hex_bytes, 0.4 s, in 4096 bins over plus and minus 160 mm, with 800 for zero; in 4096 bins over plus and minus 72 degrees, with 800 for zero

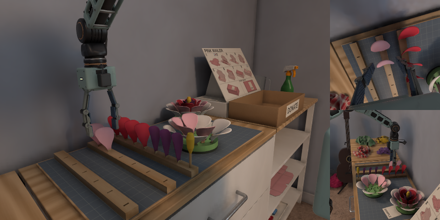R -201 207 634, 1 100 -1, 70 0 71, 76. Base. Camera 1108, -1 25 97, 100 3 0

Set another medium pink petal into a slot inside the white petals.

7F980384B800800800737800800800
